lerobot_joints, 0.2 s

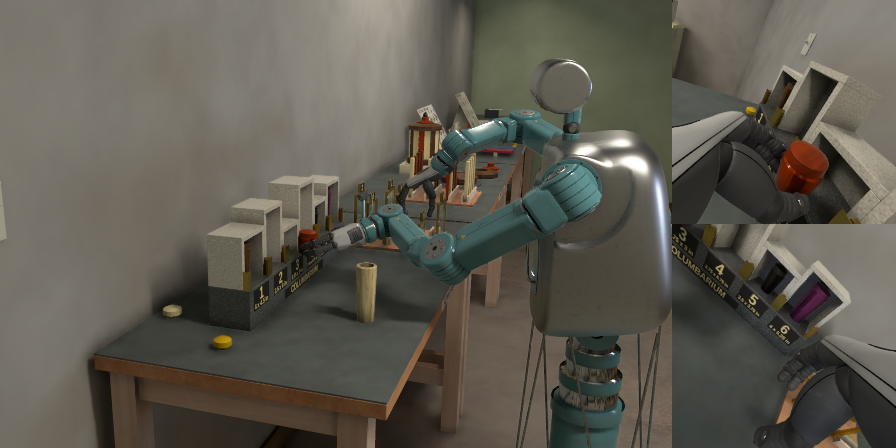R joints 124 64 -114 127 61 -66 71, 501 -259 143, -1 0 -100, 100 -1 -1, 56, tips 15 11 124, 22 82 126, 4 82 125. L joints 63 -2 -58 67 -32 -96 159, 698 101 116, 93 1 -37, 2 -100 1, 36, tips 15 -20 124, 21 -72 125, 5 -69 125. Torso joints 237. Base. Camera 89 1712 612, 31 -92 -25, -95 -32 1
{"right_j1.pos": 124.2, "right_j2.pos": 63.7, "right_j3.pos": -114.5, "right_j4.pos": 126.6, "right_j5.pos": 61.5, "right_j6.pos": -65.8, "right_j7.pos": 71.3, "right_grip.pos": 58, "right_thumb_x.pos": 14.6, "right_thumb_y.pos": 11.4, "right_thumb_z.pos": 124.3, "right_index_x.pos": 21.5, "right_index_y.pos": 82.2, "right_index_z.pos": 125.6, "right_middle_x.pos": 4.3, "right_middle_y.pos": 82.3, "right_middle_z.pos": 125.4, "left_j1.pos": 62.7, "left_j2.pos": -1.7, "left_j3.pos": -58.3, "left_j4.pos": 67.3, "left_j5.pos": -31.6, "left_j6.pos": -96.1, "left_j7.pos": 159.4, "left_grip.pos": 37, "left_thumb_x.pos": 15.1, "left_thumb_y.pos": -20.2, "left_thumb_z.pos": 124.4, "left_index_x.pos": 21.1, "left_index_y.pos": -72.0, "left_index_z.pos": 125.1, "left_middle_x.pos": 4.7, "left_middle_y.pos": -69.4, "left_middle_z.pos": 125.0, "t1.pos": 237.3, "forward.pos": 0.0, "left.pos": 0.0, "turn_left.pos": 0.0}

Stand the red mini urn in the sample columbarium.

{"right_j1.pos": 124.1, "right_j2.pos": 63.7, "right_j3.pos": -114.5, "right_j4.pos": 126.6, "right_j5.pos": 61.4, "right_j6.pos": -65.8, "right_j7.pos": 71.3, "right_grip.pos": 58, "right_thumb_x.pos": 14.8, "right_thumb_y.pos": 11.0, "right_thumb_z.pos": 124.4, "right_index_x.pos": 21.5, "right_index_y.pos": 82.4, "right_index_z.pos": 125.6, "right_middle_x.pos": 4.4, "right_middle_y.pos": 82.9, "right_middle_z.pos": 125.3, "left_j1.pos": 65.0, "left_j2.pos": -2.0, "left_j3.pos": -59.8, "left_j4.pos": 63.8, "left_j5.pos": -27.9, "left_j6.pos": -94.7, "left_j7.pos": 159.9, "left_grip.pos": 21, "left_thumb_x.pos": 16.1, "left_thumb_y.pos": -36.3, "left_thumb_z.pos": 121.4, "left_index_x.pos": 20.4, "left_index_y.pos": -61.0, "left_index_z.pos": 122.3, "left_middle_x.pos": 4.1, "left_middle_y.pos": -65.7, "left_middle_z.pos": 123.8, "t1.pos": 237.7, "forward.pos": 0.0, "left.pos": -0.1, "turn_left.pos": 0.0}
